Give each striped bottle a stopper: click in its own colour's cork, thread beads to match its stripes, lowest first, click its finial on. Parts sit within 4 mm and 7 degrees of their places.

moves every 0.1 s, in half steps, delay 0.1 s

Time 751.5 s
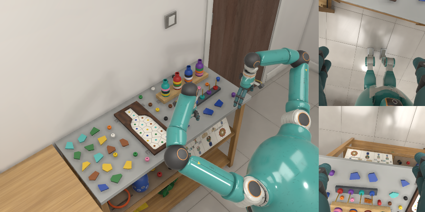C546 R594795550500600500435500424126t500425646i512574647m488574647e661758575 L520793500500600500565500576126t500575645i512426647m488426647e502750429

hold
R500494500 L500494500e495506505
R500480498e489504510 L500480498e488512509
R502464499e482504516 L500464498e486508515
R502454500502500500500e480492514 L500450500501500502500e490498518
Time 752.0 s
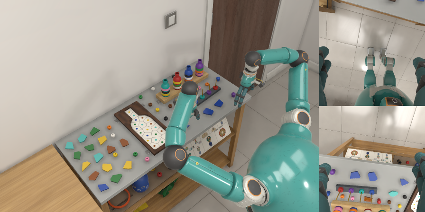C546 R595792550500600500435500424126t500425646i512574647m488574647e660758576 L520789500500600500565500576126t500575645i512426647m488426647e501751430

R500450500e484480509 L502448500e494486515
R500454498e488476506 L500454498e500480510
R500460500e491478504 L500462498e500478508
R500462500500500500500e493478503 L500462500e503476507
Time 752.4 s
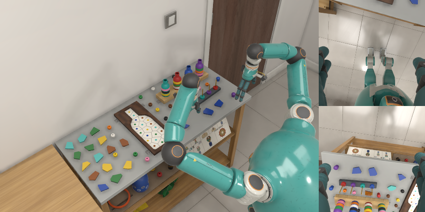C546 R595781550500600501435501424126t500425646i512574647m488574647e656755578 L520778500499600501565500576126t500575645i512426647m488426647e500748433

R500464500e493478503 L500464502e503478507
R500468500e491482504 L500470500e503482507
R498480501498500500500e493486503 L498482501498500500500e501484504
R497498503e493500504 L495500503e501504506
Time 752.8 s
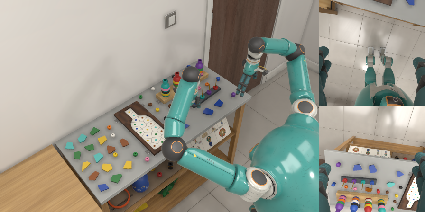C546 R595773550500600501436500424126t500425646i512574647m488574647e654749579 L520770500499600500565500576126t500575645i512426647m488426647e501743434

Le497512505
hold
R500494498500500500500 L502494500500500500500
hold
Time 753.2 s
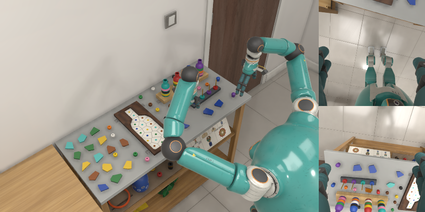C546 R594774550500600500435500424126t500425646i512574647m488574647e654750579 L520771500500600499565500576126t500575645i512426647m488426647e500745435

R500502500t500504500i500496500m500496500 L499500498
R499522506500492500500t500512500i500488500m500488500e513502499 L489510487e493496476
R500546510500484500500e527506498 L475524474e490490457
R501572515500476500500t500510499i500490499m500490499e534518502 L460538460e489488432
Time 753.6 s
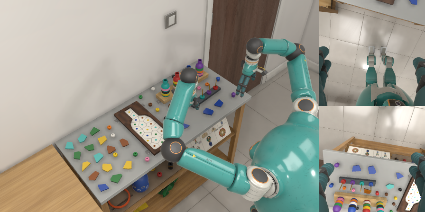C546 R594779551501600500440500420111t500435646i512563647m488563647e656751579 L517774498500600499565501576126t500575645i512426647m488426647e499744430

R500594518500468500500t500507499i500490499m500490499e534530504 L450550449e488492417
R499602522500464500500t500506500i500489500m500489500 L445556444e486508417
R499602522502464500500t500506500i500488500m500488500 L443556444
R501602521501466502500t500506500i500487500m500487500 L445556444
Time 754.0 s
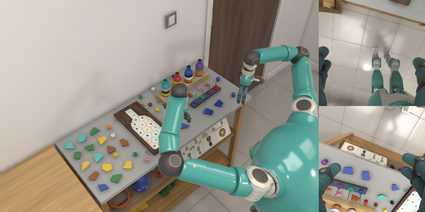C546 R594801556501600500463500407091t500443646i512551647m488551647e663758580 L505786486500600500565500576126t500575645i512426647m488426647e496745413

R501598521500468502500t500507500i500488500m500488500 L449554447
R500576516500474500500t500508500i500488500m500488500 L459540458
R500552510500482500500t500509500i500488500m500488500 L472526471
R501526506500490500500t500509500i500488500m500488500 L487514487
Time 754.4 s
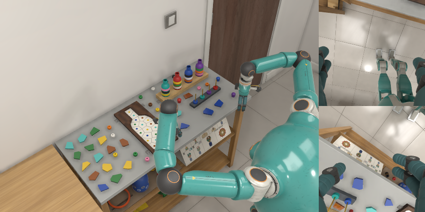C546 R594817559501600500481500402071t500451646i512538647m488538647e666763580 L497795477500600500565500576126t500575645i512426647m488426647e495750404

Rt500509500i500495500m500495500
Rt500509500i500495500m500495500
Rt500512500
Rt500503500i500497500m500497500
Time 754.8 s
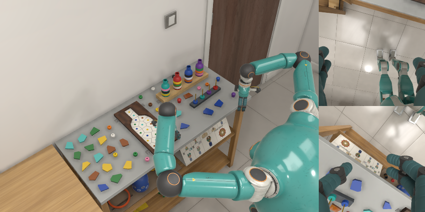C546 R595819559501600500483500401051t500462646i512530647m488530647e666764580 L496796476500600500565500576126t500575645i512426647m488426647e495750402

Rt500515497i500487497m500487497
Rt500503500i500499500m500499500
Rt500513497i500493498m500493498 B503499500
Rt500498501i500506501m500506501 B511497500
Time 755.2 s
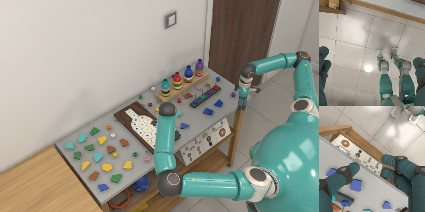C546 R595819559501600500483500401034t500473644i512524646m488524646e666764580 L496796476500600500565500576126t500575645i512426647m488426647e495750402

B523494499
R495504505500500500500 L495502505500500498500 B535490498
R495504505 B546487498
B553486498
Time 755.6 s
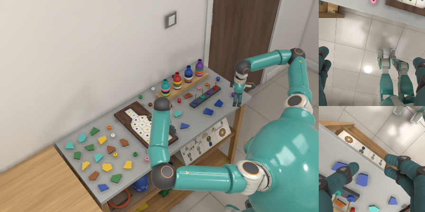C546 R587819571500600500483500401040t500471645i512528646m488528646e658764592 L488796489500600500565500576126t500575645i512426647m488426647e487751415

B558484497
B560483497
B559484498
B556485498
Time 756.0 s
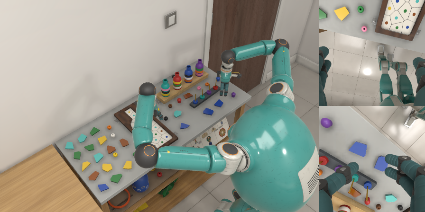C546 R572819595500600500482500402040t500470645i512528646m488528646e644764615 L472796513501600500566500575126t500575645i512426647m488426647e471751438

L500500498 B551486498
B543488498
B533491498
B521494499
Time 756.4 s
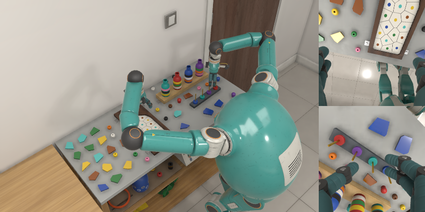C546 R562820611501600500482500402040t500470645i512528646m488528646e635764628 L462796529501600500566500575126t500575645i512426647m488426647e461751453

B509498500
hold
hold
hold
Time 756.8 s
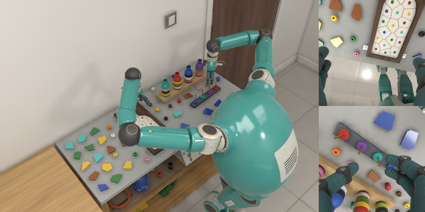C546 R560819613500600500482500402040t500470645i512528646m488528646e632764633 L460796532501600500566500575126t500575645i512426647m488426647e458751458

hold
hold
hold
hold
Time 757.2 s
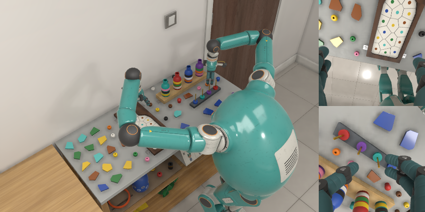C546 R560819613500600500481500402040t500470645i512528646m488528646e632764633 L460796532501600500566500575126t500575645i512426647m488426647e458751458

R501500504500494500500
R500502510500484500500
R498502516500476500500
R499502520500470500500
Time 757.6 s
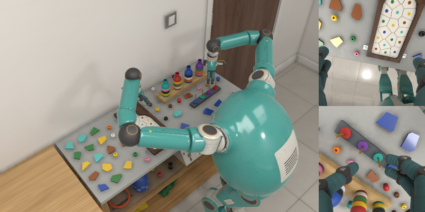C546 R560819615500600500489500401040t500470645i512528646m488528646e632764633 L460796532501600500566500575126t500575645i512426647m488426647e458751458

R501504523500468500500
R500504525500468500500
R500504525500468500500
R499506522500468500500
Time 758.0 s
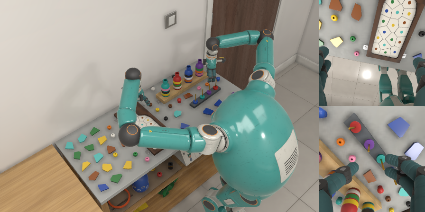C546 R560820621500600500517499401040t500470645i512528646m488528646e634765633 L460796532501600500566500575126t500575645i512426647m488426647e458751458

R500522518502470500500
R500538516502476500500
R500542508500486500500
R500538502
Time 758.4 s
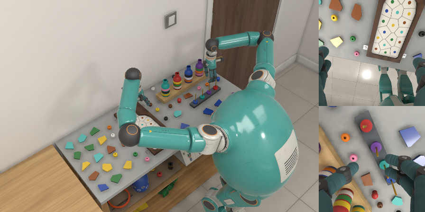C546 R560826624500600500533500406040t500470645i512528646m488528646e634766633 L460796532501600500566500575126t500575645i512426647m488426647e458751458

R500522500
hold
R500500500
hold
R500502500
R504512493
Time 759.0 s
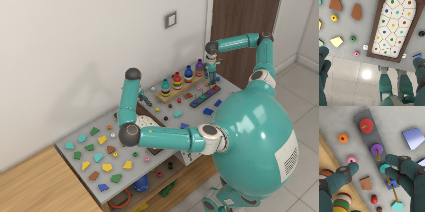C546 R560830624500600500534500406040t500470645i512528646m488528646e634768633 L460796532501600500566500575126t500575645i512426647m488426647e458751458

R507526487500502500500
R507542489
R503556495
R500560498
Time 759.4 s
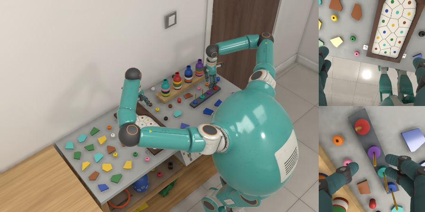C546 R561836622500600500533500406040t500470645i512528646m488528646e635770633 L460796532501600500566500575126t500575645i512426647m488426647e458751458

R500558500
R500548500e498516501
R500534500e496508501
R498518500
